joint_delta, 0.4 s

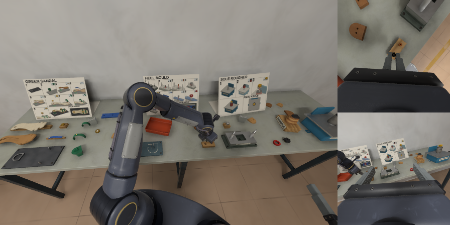R joints 82 -9 -9 135 79 90 36, 275 -412 294, 99 14 -10, 13 -99 -5, 110. L joints -13 53 26 94 119 -40 37, 505 -72 83, 29 -21 -93, -59 -80 0, 11. Torso joints 514. Base. Camera 49 23 710, 67 21 -71, 30 -95 0

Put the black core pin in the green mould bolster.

R500500500500500500500500 L487488496497509485533490
